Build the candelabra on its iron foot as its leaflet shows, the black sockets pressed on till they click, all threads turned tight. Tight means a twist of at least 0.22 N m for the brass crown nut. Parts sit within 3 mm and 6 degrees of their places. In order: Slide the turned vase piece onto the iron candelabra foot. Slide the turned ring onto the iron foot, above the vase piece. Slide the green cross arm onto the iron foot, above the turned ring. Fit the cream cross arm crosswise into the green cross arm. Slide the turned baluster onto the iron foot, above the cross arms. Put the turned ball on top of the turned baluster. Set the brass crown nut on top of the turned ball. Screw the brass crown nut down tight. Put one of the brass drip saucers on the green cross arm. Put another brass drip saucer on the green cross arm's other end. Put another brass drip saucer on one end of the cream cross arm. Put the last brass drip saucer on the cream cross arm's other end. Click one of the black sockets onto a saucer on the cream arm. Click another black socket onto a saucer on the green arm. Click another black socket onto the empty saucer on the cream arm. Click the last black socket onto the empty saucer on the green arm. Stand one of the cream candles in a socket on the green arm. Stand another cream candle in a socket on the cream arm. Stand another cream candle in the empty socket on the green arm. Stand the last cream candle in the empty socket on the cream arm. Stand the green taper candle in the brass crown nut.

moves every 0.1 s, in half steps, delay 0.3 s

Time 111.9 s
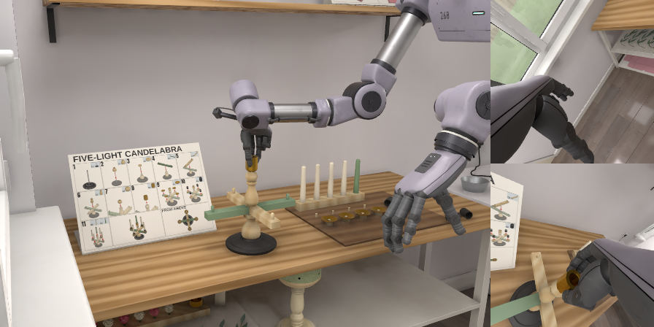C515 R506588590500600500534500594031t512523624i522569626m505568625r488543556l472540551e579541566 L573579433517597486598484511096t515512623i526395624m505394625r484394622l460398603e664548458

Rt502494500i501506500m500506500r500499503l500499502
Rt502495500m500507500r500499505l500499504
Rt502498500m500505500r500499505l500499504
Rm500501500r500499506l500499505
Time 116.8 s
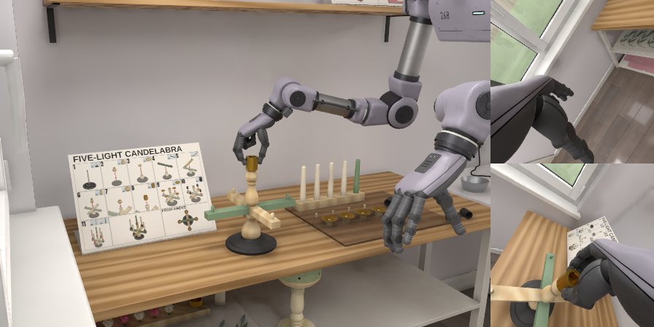C515 R506588589501600498402501518027t514526624i522568625m505568625r488543556l472540551e610552584 L573579432517597486598484511096t515512623i526395624m505394625r484394622l460398603e664548458

R498500500504614499500
R496500501504616499500t505532488i499486496m500487495
R496500501504614497500t505533487i499485495
R498500500502600498500
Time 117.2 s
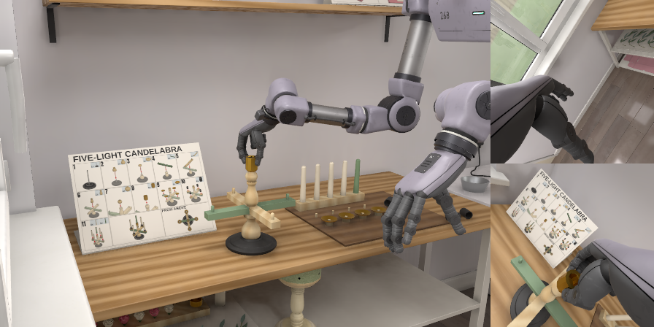C515 R506588589500600498448501585028t514525624i522567625m505568625r488543556l472540551e598549568 L573579433517597486598484511096t515512623i526395624m505394625r484394622l460398603e664548458

R498500502502580498500t505525492i499488497m500489496
R498498502502546498500t502509498i500496499m500496499
R498498500500518498500t501499500i500501500m500499500
R498500500500504500500t501499500m500500499
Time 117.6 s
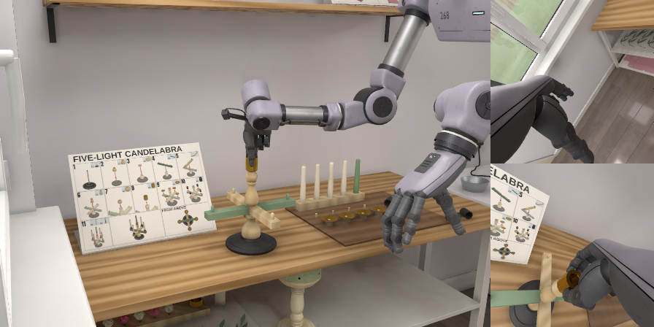C515 R506588589499600500521501598027t512526623i522567625m505568625r488543555l472540551e581542566 L573579433517597486598484511096t515512623i526395624m505394625r484394622l460398603e664548458

Rt501499500i500501500m500500499
R500500500i500501500m500501500
Rt500498500i500503500m500503500
Rt501494500i501506500m500506500r500499503l500499502
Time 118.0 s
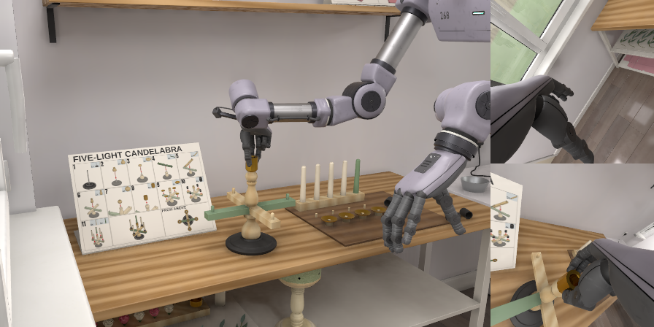C515 R506588590500600500535500594031t513523624i522569625m505570625r488543555l472540551e579541566 L573579433517597486598484511096t515512623i526395624m505394625r484394622l460398603e664548458

Rt502494500m500506500r500499505l500499504
Rt502497500m500503500r500499506l500499504
Rr500499506l500499505
Rr500499505l500499504
Rr500499504l500499504
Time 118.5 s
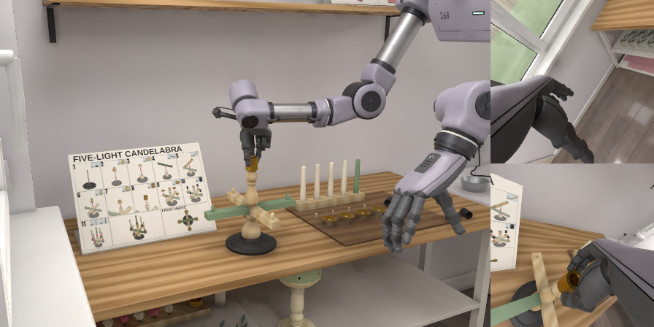C515 R506588590500600500534500594043t514518624i523575625m505576625r488542559l473539554e579541566 L573579433517597486598484511096t515512623i526395624m505394625r484394622l460398603e664548458

hold
hold
R500500500500470500500
R500500500500436500500
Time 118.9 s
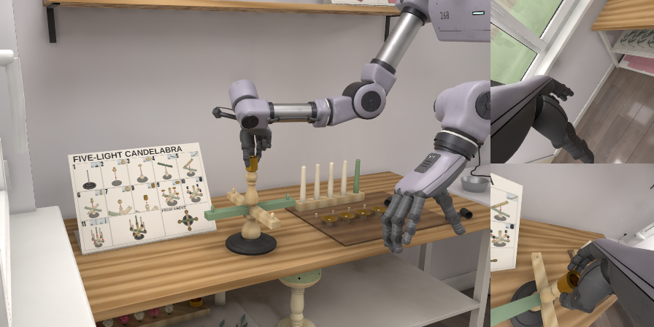C515 R506588590500600500534500594043t515518624i523575625m505576625r489540566l473538559e579541566 L573579433517597486598484511096t515512623i526395624m505394625r484394622l460398603e664548458

R504502497500408500500
R502500498500394500500
R502500500500388500500
R502500502500386502500
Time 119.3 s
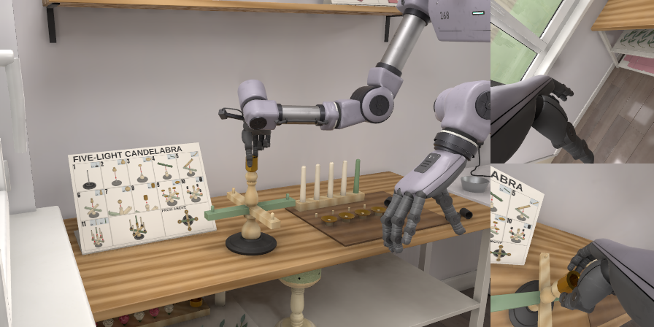C515 R506588589500600500494500600043t515518624i523575625m505576625r489540566l473538560e589546566 L573579433517597486598484511096t515512623i526395624m505394625r484394622l460398603e664548458

R502500502498384502500
R502500502498382502500
R500498500498384502500
R500498500498386502500
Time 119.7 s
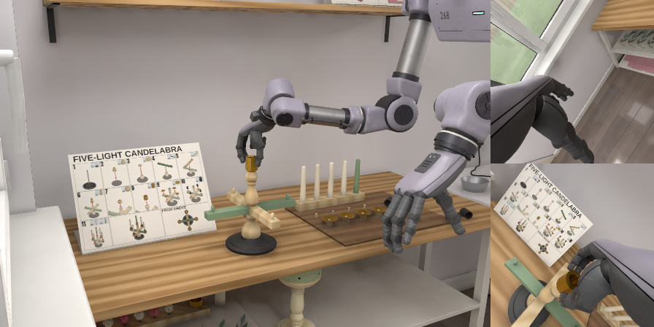C515 R506588589501600500423501564043t515518624i523575625m505576625r489540566l473538560e605551574 L573579433517597486598484511096t515512623i526395624m505394625r484394622l460398603e664548458

R502500500498384500500
R502500502498386500500
R500498500496382501500
R500498500496384499500
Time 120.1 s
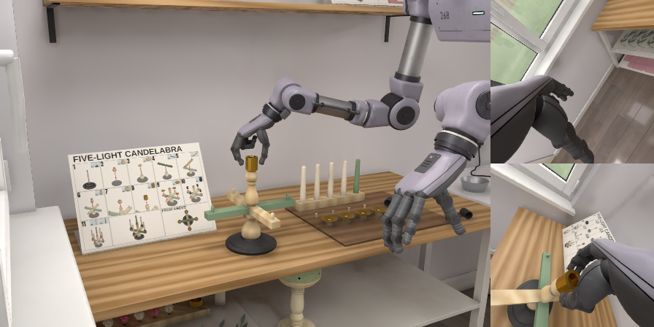C515 R506588589501600501401501485043t515518624i523575625m505576625r489540566l473538560e610551595 L573579433517597486598484511096t515512623i526395624m505394625r484394622l460398603e664548458

R500496502496384499500
R500496502496386499500
R498496502498384498500
R498498498498388498500t500501500i500499500m500499500
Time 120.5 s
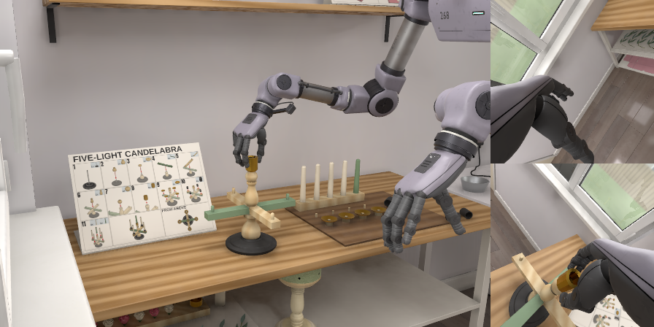C515 R507588590500600501446501416043t515518624i523575625m505576625r489540566l473538560e598543612 L573579433517597486598484511096t515512623i526395624m505394625r484394622l460398603e664548458

R498498498498400498500t500504500i500496500m500496500
R500496498498420498500t500506500i499494500m500494500
R502496498500452498500t500509500i499492500m500492500
R502498498500482498500t500508500i500499500m500496500
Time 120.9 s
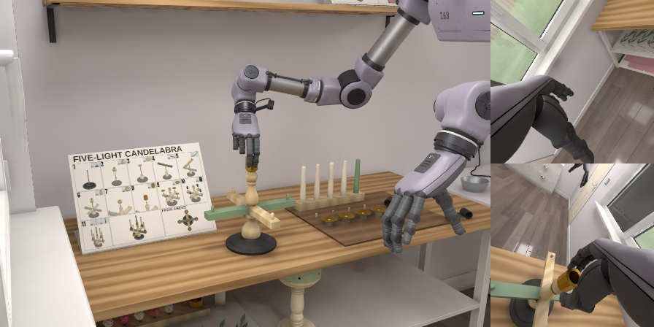C515 R506588590499600500522500402040t515519624i523574625m505575625r489540566l473538560e577537605 L573579433517597486598484511096t515512623i526395624m505394625r484394622l460398603e664548458

R500500502t500498500i500499500m500501500
Rt502512497i499493498m500494498r500500499l500500499
Rt503527491i499484496m500485495r500500497l500500497
R500500500500506500500t504538484i498479493m500480492
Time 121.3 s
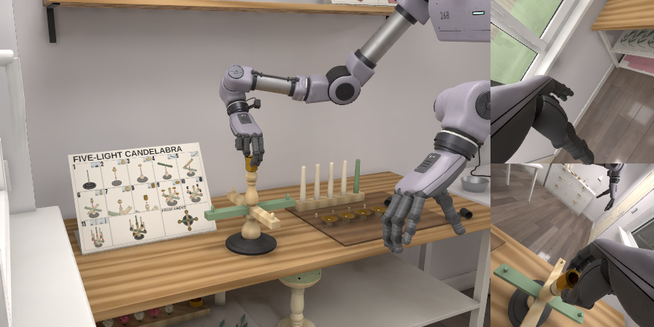C515 R506588590500600499542500409032t515524624i523571625m505571625r489540566l473538560e571535601 L573579433517597486598484511096t515512623i526395624m505394625r484394622l460398603e664548458

R500500500502530500500r500500497
R500500500502560500500t505538484i498479494m500480492r500500497l500500498
R500502502500588500500i498478493l500500498
R500502500500608502500r500500497l500500498
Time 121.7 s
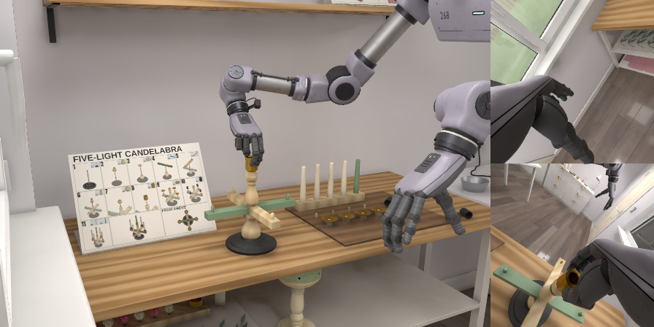C515 R506588590500600500534500406027t514527623i522569625m505569625r489540563l473538557e573536602 L573579433517597486598484511096t515512623i526395624m505394625r484394622l460398603e664548458

R500502500500612502500t506536485i498479494m500481493l500500498
R500502500500614502500t505534486i498481494m500483493r500501497l500501498
R500502500500614502500t505532488i499483495m500484494l500501498
R500502498500616502500t504530489m500486494r500501498l500501498
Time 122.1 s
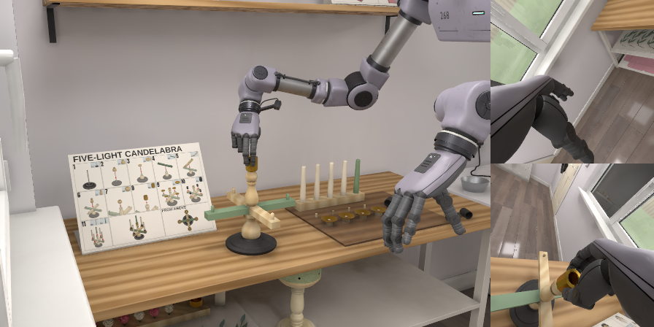C515 R506588590501600501463501407027t514526624i522569625m505568625r489540559l473538554e592541612 L573579433517597486598484511096t515512623i526395624m505394625r484394622l460398603e664548458

R498502498500616502500t504528490i499485496m500487495r500501498l500501498
R498502498500614502500t503527491
R498502498502616502500t503527491i499486496m500488496r500501499l500501499
R498502498502616500500
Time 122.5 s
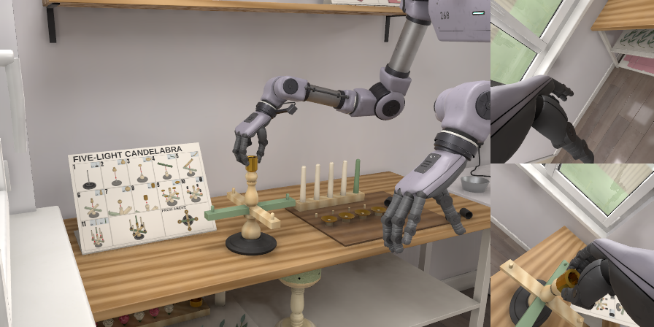C515 R506588589501600500406501466028t515525624i522569625m505568625r488542557l472539552e608549602 L573579433517597486598484511096t515512623i526395624m505394625r484394622l460398603e664548458

R498502498502616500500t503527491m500489496r500501500
R496502501504614499500
R496502499504616499500t504529489m500488495
R496502501504616499500t505531489i499486496
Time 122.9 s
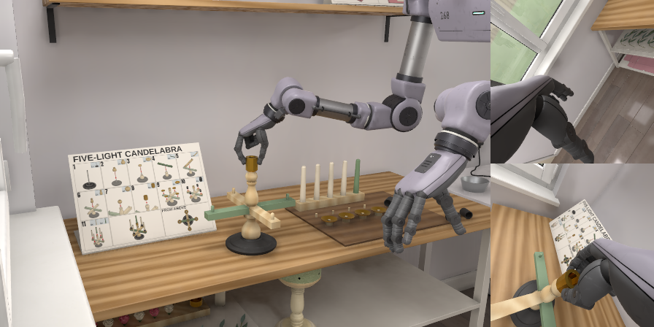C515 R506588589500600498412501548028t514525624i522568625m505567625r488543556l472540551e608552579 L573579433517597486598484511096t515512623i526395624m505394625r484394622l460398603e664548458

R496502501504614497500t505532488i499485496m500487495
R496500501502612498500t506535487m500486495
R496500501502598500500t506535486i499484495
R498500500502580498500t505527491i499488497m500489496
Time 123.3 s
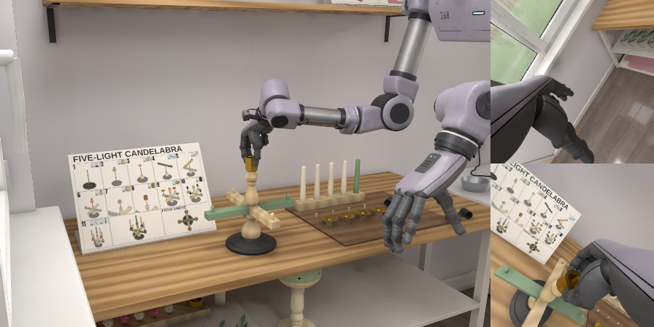C515 R506588589500600499478501597028t513525624i522567625m505567625r488543556l472540551e593548567 L573579432517597486598484511096t515512623i526395624m505394625r484394622l460398603e664548458

R498500500502546498500t502509498i500496499m500496499
R498500502502516498500t500499500i500501500m500499500
Rm500500499
R498500500t501500500i500501500
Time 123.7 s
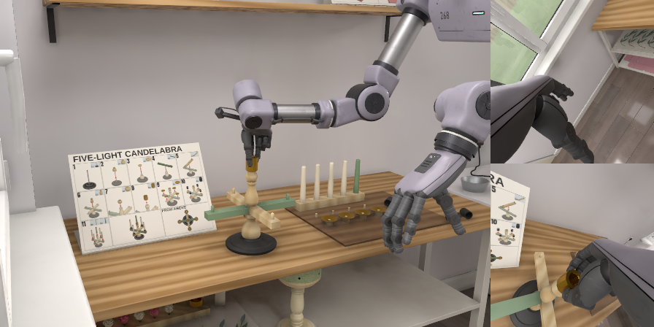C515 R506588589499600500533500594028t512525624i522568625m505569625r488543556l472540551e579542566 L573579433517597486598484511096t515512623i526395624m505394625r484394622l460398603e664548458

Rt501500500i500501500m500501500
Rt501498500i500503500m500503500
Rt501494500i501506500m500506500r500499503l500499502
Rt502495500m500506500r500499505l501498505
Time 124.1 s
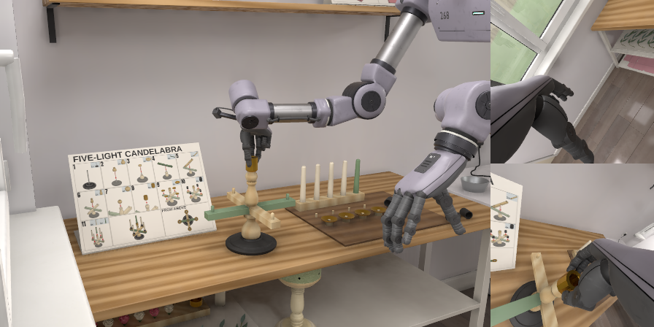C515 R506588590500600500534500594033t513522624i522570625m505570625r488543556l472540551e578541566 L573579433517597486598484511096t515512623i526395624m505394625r484394622l460398603e664548458

Rt501498500m500503500r500499505l501498506
Rt501500500r500499505l500499505
Rr500499505l500500504
Rr500499504
Rr500499503
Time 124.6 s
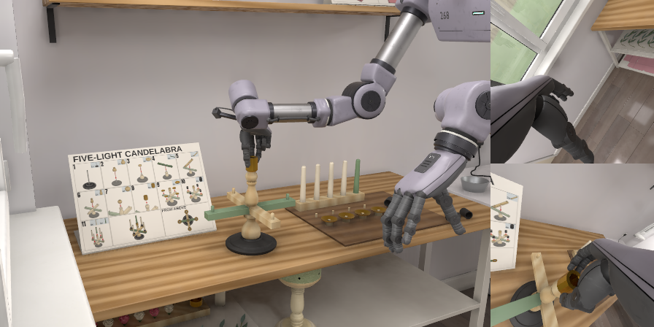C515 R506588590500600500534500594043t514518624i523575625m505576625r488542561l473538556e578541566 L573579433517597486598484511096t515512623i526395624m505394625r484394622l460398603e664548458

hold
R500500500500494500500
R500500500500470500500
R502500500498440500500
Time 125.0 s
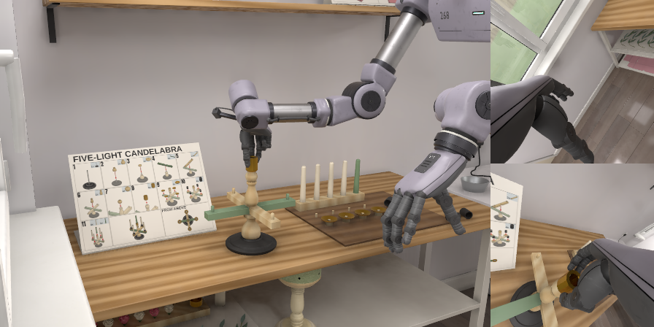C515 R506588590500600500534500594043t515518624i523575625m505576625r489540566l473538559e578541566 L573579433517597486598484511096t515512623i526395624m505394625r484394622l460398603e664548458

R504502499498412500500
R502502500500396500500
R502502500500386502500
R502500500500384502500
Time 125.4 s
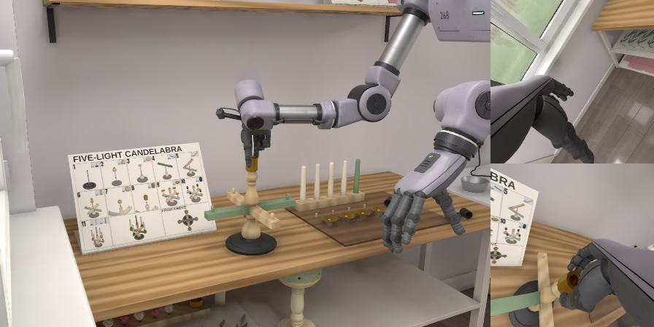C515 R506588589500600499505501600043t515518624i523575625m505576625r489540566l473538559e588546566 L573579433517597486598484511096t515512623i526395624m505394625r484394622l460398603e664548458

R502500500498384502500
R500500500498386502500
R500498502498384502500
R500498502498386500500
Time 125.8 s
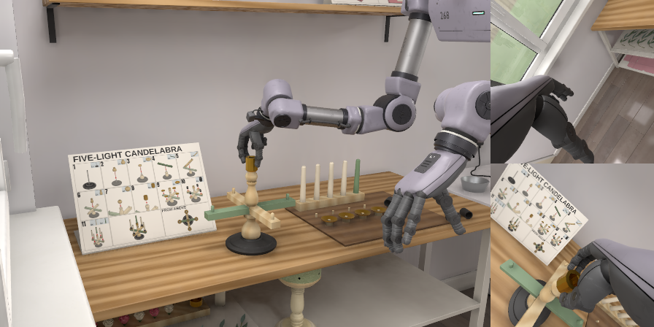C515 R506588589501600500430501571043t515518624i523575625m505576625r489540566l473538559e606551574 L573579433517597486598484511096t515512623i526395624m505394625r484394622l460398603e664548458

R500498502498384500500
R500500500496386501500
R500500500496384501500
R500498502496386499500
